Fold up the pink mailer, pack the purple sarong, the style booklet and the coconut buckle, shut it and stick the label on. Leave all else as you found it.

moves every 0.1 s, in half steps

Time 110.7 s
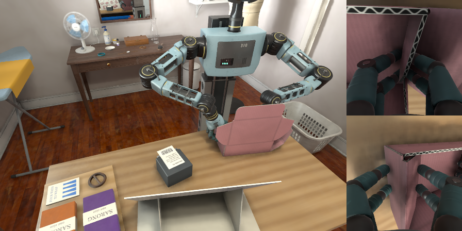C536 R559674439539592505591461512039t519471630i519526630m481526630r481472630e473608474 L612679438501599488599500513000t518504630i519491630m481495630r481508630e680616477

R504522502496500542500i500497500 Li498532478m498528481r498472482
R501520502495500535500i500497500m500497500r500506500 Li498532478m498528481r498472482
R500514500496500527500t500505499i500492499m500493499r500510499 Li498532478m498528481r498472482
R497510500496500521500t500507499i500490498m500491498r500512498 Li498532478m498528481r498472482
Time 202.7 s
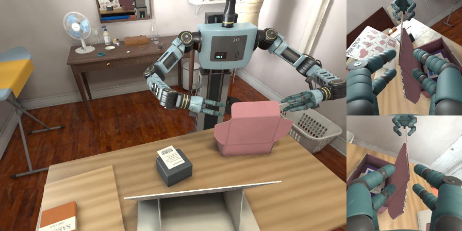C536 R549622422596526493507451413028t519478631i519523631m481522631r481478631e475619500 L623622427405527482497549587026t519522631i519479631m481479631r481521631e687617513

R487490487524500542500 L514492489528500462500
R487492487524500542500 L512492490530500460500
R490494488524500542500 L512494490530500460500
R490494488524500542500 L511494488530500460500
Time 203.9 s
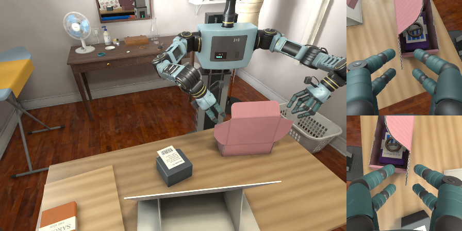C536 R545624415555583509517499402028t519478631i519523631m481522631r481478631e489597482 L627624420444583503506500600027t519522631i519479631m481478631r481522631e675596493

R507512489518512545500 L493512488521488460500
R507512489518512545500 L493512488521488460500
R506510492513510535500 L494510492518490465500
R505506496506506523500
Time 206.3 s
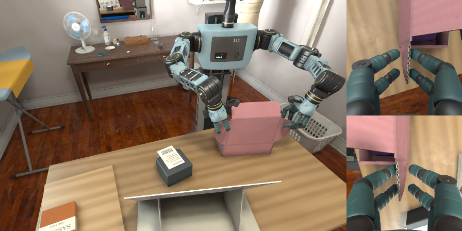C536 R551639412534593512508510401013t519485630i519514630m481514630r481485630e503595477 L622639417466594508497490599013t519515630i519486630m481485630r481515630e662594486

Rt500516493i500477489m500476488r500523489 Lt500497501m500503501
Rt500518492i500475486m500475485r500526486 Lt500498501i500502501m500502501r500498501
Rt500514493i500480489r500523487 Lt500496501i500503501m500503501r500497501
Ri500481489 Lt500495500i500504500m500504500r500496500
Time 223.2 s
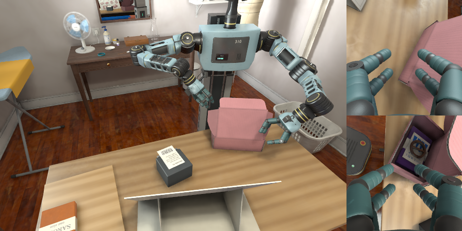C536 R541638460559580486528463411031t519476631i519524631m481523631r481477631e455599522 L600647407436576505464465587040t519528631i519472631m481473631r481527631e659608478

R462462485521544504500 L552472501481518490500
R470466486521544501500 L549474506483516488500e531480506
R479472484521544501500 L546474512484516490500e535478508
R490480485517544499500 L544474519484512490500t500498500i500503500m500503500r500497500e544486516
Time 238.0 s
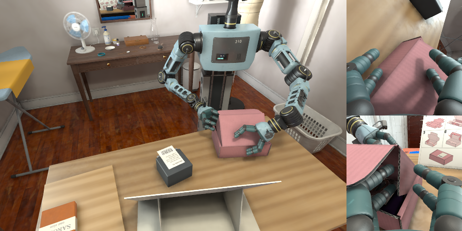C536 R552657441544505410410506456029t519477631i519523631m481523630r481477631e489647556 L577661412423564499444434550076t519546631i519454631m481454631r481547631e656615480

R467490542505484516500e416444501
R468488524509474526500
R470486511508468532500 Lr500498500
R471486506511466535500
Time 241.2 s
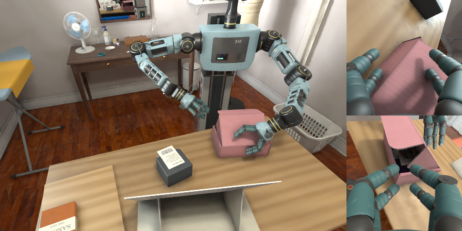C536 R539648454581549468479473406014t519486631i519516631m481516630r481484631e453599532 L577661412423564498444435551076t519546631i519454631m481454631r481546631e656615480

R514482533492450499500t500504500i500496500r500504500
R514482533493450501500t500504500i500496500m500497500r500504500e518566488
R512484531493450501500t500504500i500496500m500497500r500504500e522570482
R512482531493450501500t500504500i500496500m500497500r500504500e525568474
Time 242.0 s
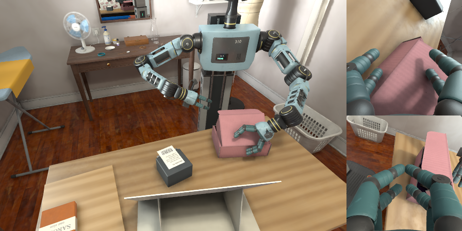C536 R543643465586549513533465412000t519494631i519508631m481510630r481488631e459616525 L577661412423564498444435551076t519546631i519454631m481454631r481546631e656615480

R515482531493450501500t499503498i500496498m500497499r500505498
R515482531493450501500t499504499i500495498m500497499r500506499
R514486527494458502500t500511495i500484492m500488493r500516493
Rt500505498i500492497m500496498r500506498
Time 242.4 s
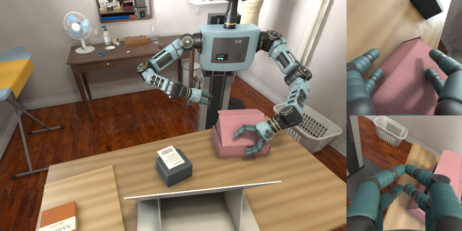C536 R546640470580550534555462426000t518496631i519508631m481506630r481493630e464621518 L577661412424564498444435551076t519546631i519454631m481454631r481546631e656615480

R505496509498488501500t500503499i500495499m500499500r500502500
Ri500495498r500501500 Lr500499500
Rt500502499i500495498m500499500
hold
Rm500498499r500502499
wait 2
R503498500i500496498
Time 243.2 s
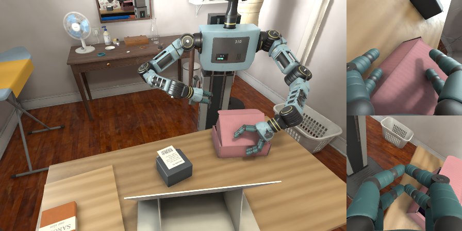C536 R546640471578551538559462429000t519495631i519508631m481507630r481493630e465622516 L577661412423564498444435550076t519546631i519454631m481454631r481546631e656615480

hold
hold
hold
hold
R540502501
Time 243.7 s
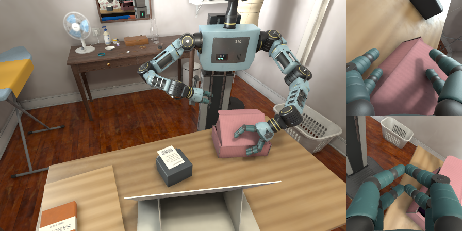C536 R546640471578551538559462429000t519495631i519508631m481507630r481493630e465622516 L577661412423564498444435551076t519546631i519454631m481454631r481546631e656615480

R578504498
R610506496
R619506494i500496498
R615508492497500500500
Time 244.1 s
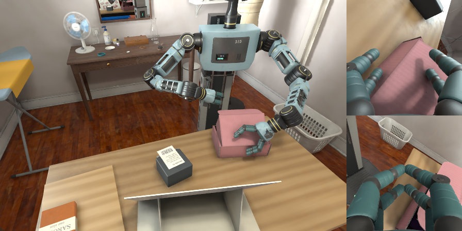C536 R563641470577551538560462429000t519495631i519508631m481507630r481493630e473628509 L577661412423564498444435550076t519546631i519454631m481454631r481546631e656615480

R604514488
R586520482
R569528480497500500500t500502498
R543534483492500499500 L501500504497502500500
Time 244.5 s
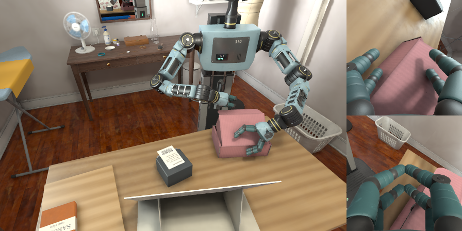C536 R577645467577551538560461430000t519495630i519508631m481507630r481493630e483632502 L577661412423564498444435551076t519546631i519454631m481454631r481546631e656615480

R522540492484500500500t500502499 L501500507494502499500
R507544499479502499500 L500500510493504501500
R501546502476502499500 L500500510493504501500
R501542492470502498500t500502499 L500500510494504499500r500499501
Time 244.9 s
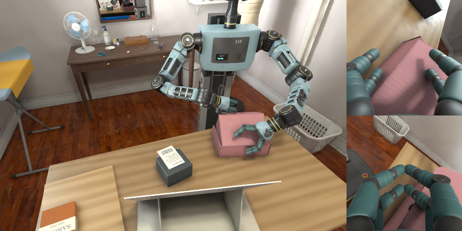C536 R578652466578554532560453435000t519495631i519508630m481507630r481493630e484634503 L577661413423564497445436553076t519546631i519454631m481454631r481546631e657615480

R501538479464500501500i500497498
R500534472460500499500
R501530466459500500500i500497499
R500520469458502498500 Lr500499500
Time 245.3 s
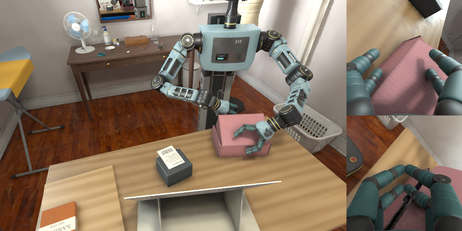C536 R579658461578559520560440447000t519495630i519508630m481507630r481493630e484635505 L577661413423564497445436554076t519546631i519454631m481454631r481546632e658615481

R501512473456502500500e488496507
R501506479455500498500
R501504479455500498500
R499502477455500498500
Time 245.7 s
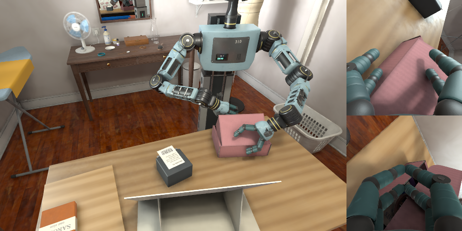C536 R579660456579562504559428464000t519495630i519508630m481506630r481493630e481635507 L577661413423564497445436554076t519546631i519454631m481454631r481546631e658616481

R501496476456500500500
R500484482460500499500
R501472486466502499500
R501474492477502498500
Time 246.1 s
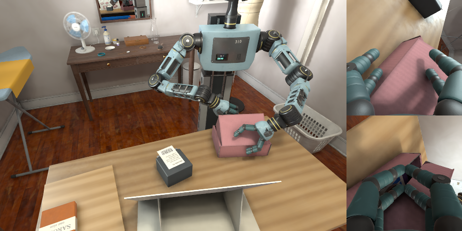C536 R579657453579561490558421481000t519495630i519508630m481506630r481493630e479635509 L577661413423564497445436554076t519546631i519454631m481454631r481546631e658616480

hold
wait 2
R500498500500500500500 Lr500499499
hold
R500502503498500501500 L502502506494506499500
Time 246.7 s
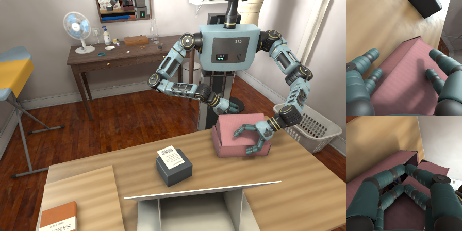C536 R579656452579560488558420483000t519495630i519508630m481506630r481493630e479634509 L577661413423564497445436554076t519546631i519454631m481454631r481546631e657616480

R501512507496500501500 L503502510484514500500r500499500
R502520512494500499500 L504504515476520499500
R501526514494500499500 L504506517470524498500
R501518520 L505508519472524497500
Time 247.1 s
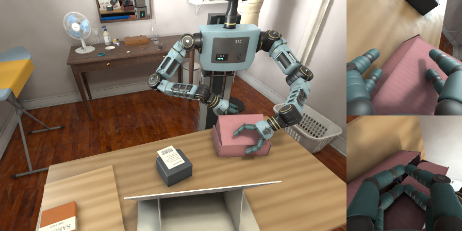C536 R579658454579560487558420486000t519495630i519508630m481506630r481493630e478635511 L577661414423564497450442564076t519546631i519454631m481454631r481548630e659616481

R500504531 L504508517475522497500
R493490539 L505510516475522497500r500496501
R481482544 L507510518473524499500
R471480544 L508510519470526498500r500495501
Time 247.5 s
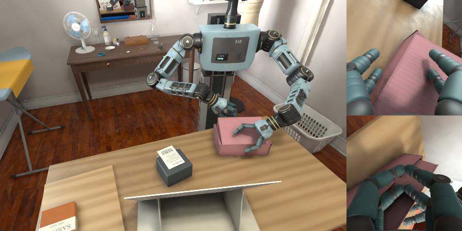C536 R578658459579560486558420486000t519495630i519508630m481507630r481493630e475634515 L578662416423564498458452577076t519546631i519454631m481454631r481549630e661617482

R464478542 L508510519467526498500
R471482534 L507510518465528498500r500493501e513502507
R482490522 L510510515465528498500r500493501
L509510511472524500500r500493501
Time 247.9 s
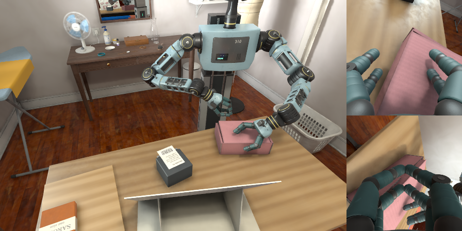C536 R572655464579560486558420486000t519495630i519508630m481507630r481493630e469630519 L579663419423564497470467590076t519546631i519454631m481454631r481548631e663618484

L508508509r500493501
L504504505492508499500
hold
hold
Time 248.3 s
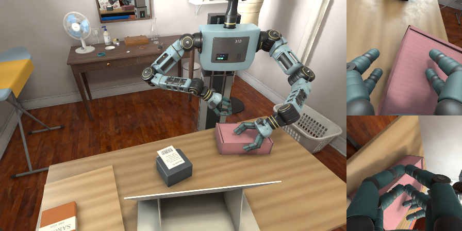C536 R572655465579560486558420486000t519495630i519508630m481507630r481493630e469629519 L579663420423564498475474593076t519546631i519454631m481454631r481546631e664619484

R462482500 L514480501499500498500
R423466498500502500500t500497500i500501499m500502500r500499500 L528458500501498494500
R397460478497508497500t500489501i500508500m500509501r500492501 L556442506506494485500r500496500
R395466457495514494500t500484501i500513501m500512501r500488501 L579440518510492474500r500502499
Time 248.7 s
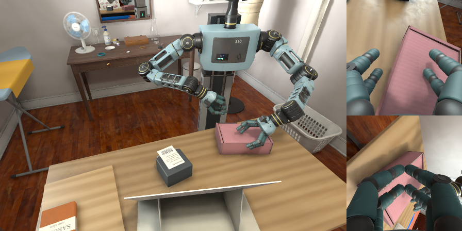C536 R563651464579559485558420485002t519492631i519509630m481509630r481491630e462621523 L583659419425566497473474593076t519546631i519454631m481454631r481541632e667616485

R403478429492520491500i500512501m500511501r500489501 L600448524516490466500r500504499
R413488409491526489500t500493500 L610454524518490462500t500495500i500504500m500505500r500496499
R421494397491528489500i500503500 L606462517511496460500r500495500
R423498393491530489500 L600470509501504460500i500504500m500505500e528450503
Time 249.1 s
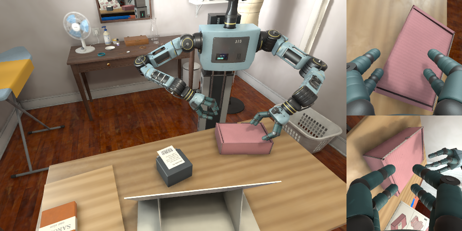C536 R548648450580554473551416482025t519479631i519521631m481519631r481481631e459616527 L600651423440580499463473589071t519543631i519456631m481457631r481540631e677607487

R423498393490530488500m500501500r500499500 L591478501494512461500t500495500i500504500m500505500r500495500e518456500
R424498394490532488500 L589484495490518462500t500495500i500505500m500505500r500495500e512462498
R424498394490532488500t500501500i500499500 L589488492488522460500t500495500m500505500r500495500e509466498
R426500393491532489500 L588490490487522462500t500495500i500505500m500505500r500495500e509466498
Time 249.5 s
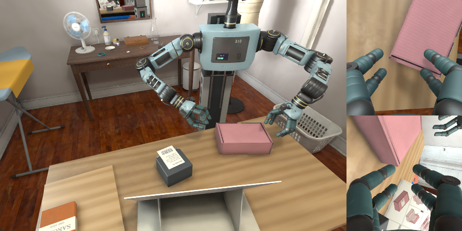C536 R535648432577547457541412478025t519479631i519521631m481520631r481480631e461620525 L615649422458591499466485593061t519537631i519461631m481462631r481535631e680601487

R426498393491530489500 L589490489487522462500t500495500i500505500m500505500r500495500e510472502
R426498393491530489500 L585490490488522463500t500495500i500505500m500505500r500495500e509476505
R426498393490532488500 L560492495491516474500t500495500i500505500m500505500r500495500
R426500393490532488500 Lt500495500i500505500m500505500r500495500
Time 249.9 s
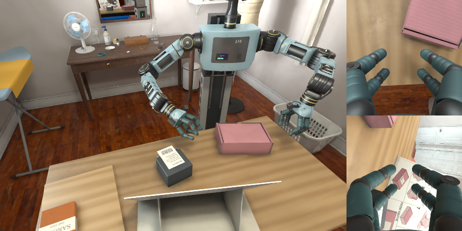C536 R522648413572539443531408477024t519480631i519520631m481520631r481480631e466625520 L629647421477597496475498597050t519532631i519466631m481467631r481530631e682597488

R427500392490532488500 L513498500t500495500i500505500m500505500r500495500
R432498398491530489500 Lt500495500i500505500m500505500r500495500
R452498428494522492500 Lt500495500i500505500m500505500r500495500
L501498502499500498500t500495500i500506500m500505500r500495500
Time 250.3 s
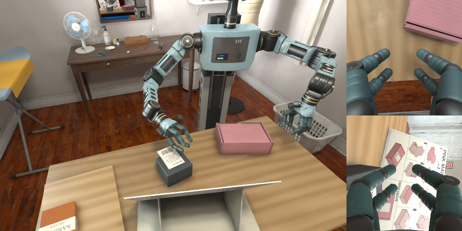C536 R511647396565531430521405477024t519480631i519520631m481520631r481480631e473629512 L631647420479598496477499597039t519526631i519471631m481473631r481525631e682596488

R494500489 L500498503t500495500i500506500m500505500r500495500
Lt500495500i500506500m500505500r500495500
Lt500495500i500506500m500505500r500495500
Lt500495500i500506500m500505500r500495500
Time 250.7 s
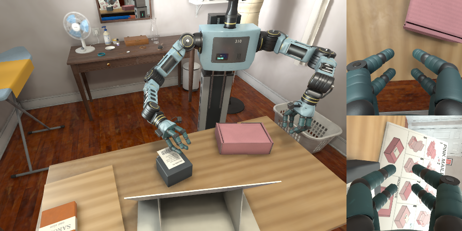C536 R510648395563530429520405477024t519480631i519520631m481520631r481480631e474630511 L631647420480598495477500597026t519520631i519478631m481478631r481519631e682596488

Lt500495500i500506500m500505500r500495500
Lt500495500i500506500m500505500r500495500
L503500503t500495500i500506500m500505500r500495500
R500498503 Lt500495500i500506500m500505500r500495500
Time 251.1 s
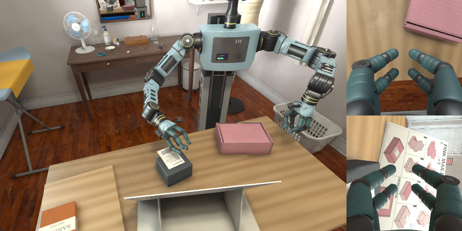C536 R510648394563530429520405477024t519480631i519520631m481520631r481480631e474630511 L631647420480598495477500597013t519514631i519484631m481484631r481514631e682596488

Lt500495500i500506500m500505500r500495500
Lt500495500i500506500m500505500r500495500
Lt500494500i500506500m500505500r500495500
Lt500495500i500506500m500505500r500495500
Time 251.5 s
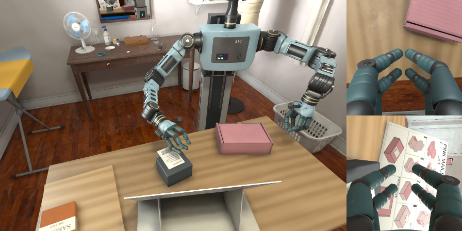C536 R510648395563530429520405477024t519480631i519520631m481520631r481480631e474630511 L631647420480598495477500597000t519507631i519491631m481489631r481508631e682596488

Li500505500m500505500r500496500
Lm500505500 B498501495
Lt500496498i500506497m500504498r500495498 B493503481
Li500506497m500504498 B486506462
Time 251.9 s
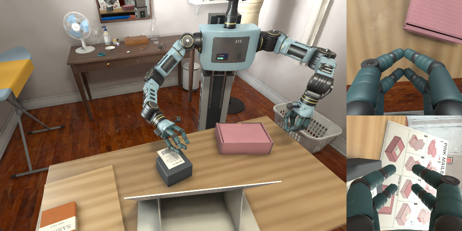C536 R507648397562531427520405476024t519480631i519520631m481520631r481480631e473630514 L629648420480598496479500598000t519506632i519493632m481492632r481506632e681596487

L499496506500500500500i500506497 B480509448
Lt500495498i500507497m500505498r500494497 B477510442
B479509446
B484507459
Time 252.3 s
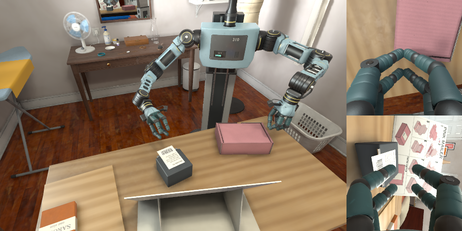C536 R486647420550530419516405474024t519480631i519520631m481520631r481480631e471630540 L610647424479598499494500600000t519505631i519493632m481492631r481505631e673596481

Lt500496498 B491504478
hold
Lt500497498i500506497r500495498
hold
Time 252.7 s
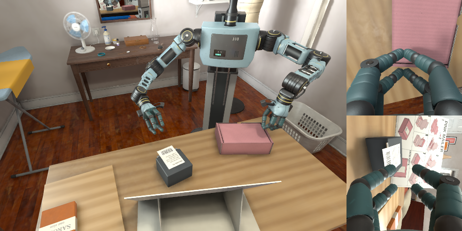C536 R482648425546531417515405473024t519480631i519520631m481520631r481480631e472630546 L606648424479598500498499600000t519505631i519493632m481492631r481505631e670596479

hold
L502496506
Lm500504498
Lt500497499
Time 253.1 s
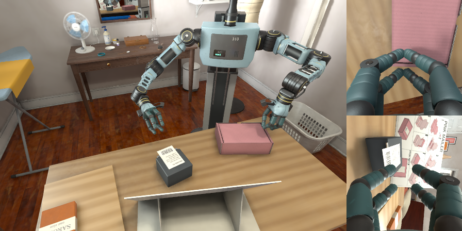C536 R482648425546530417515405473024t519480631i519520631m481520631r481480631e472630546 L606647424479598500498500600000t519506631i519493631m481492631r481505631e671596480

Li500505498
R501498502 Lr500496498
hold
hold
R505522493 Lt500498499
